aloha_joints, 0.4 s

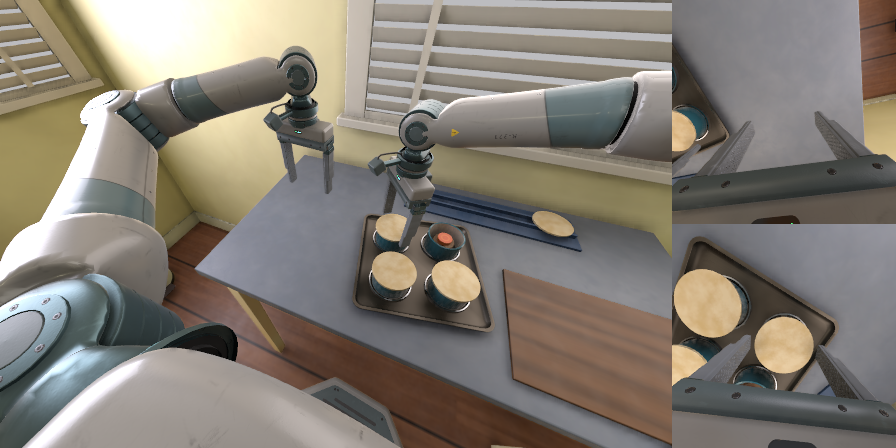R joints 108 5 -108 94 -72 73 -44, 552 78 70, 0 0 -100, 79 61 0, 110. L joints 94 57 -80 112 97 -101 56, 544 329 127, 0 0 -100, 0 100 0, 103. Torso joints 637. Base. Camera 127 38 502, 61 31 -73, 45 -89 0
[1.647, 1.001, -1.402, 1.962, 1.694, -1.763, 0.977, 0.80, 1.887, 0.082, -1.879, 1.639, -1.264, 1.283, -0.770, 0.86, 0.637, 0.000, 0.000, 0.000]

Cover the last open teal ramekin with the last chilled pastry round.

[1.647, 1.000, -1.402, 1.962, 1.695, -1.763, 0.978, 0.80, 1.924, 0.127, -1.853, 1.635, -1.234, 1.324, -0.808, 0.86, 0.637, 0.000, 0.000, 0.000]
